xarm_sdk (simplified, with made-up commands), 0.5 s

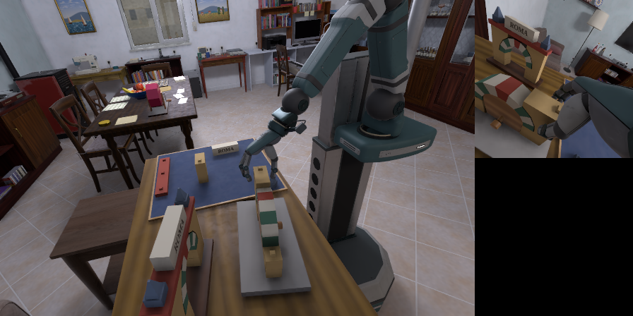R 162 -493 171, 28 -7 -96, -21 -98 1, 55, tips 15 12 124, 21 81 126, 4 82 125. Base. Camera 695 -662 589, -83 16 -53, 25 97 -9
arm.set_servo_cartesian([161.8, -493.4, 170.6, 179.5, -16.7, -12.2])
arm.set_gripper_position(487)
arm.move_thumb(14.9, 11.7, 124.3)
arm.move_index(21.3, 81.2, 125.6)
arm.move_middle(4.1, 82.0, 125.2)
base.move(0.0, 0.0, 0.0)

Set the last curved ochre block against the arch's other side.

arm.set_servo_cartesian([162.3, -493.7, 193.6, 179.6, -16.6, -12.3])
arm.set_gripper_position(495)
arm.move_thumb(14.9, 11.1, 124.2)
arm.move_index(21.3, 82.2, 125.6)
arm.move_middle(4.2, 83.3, 125.2)
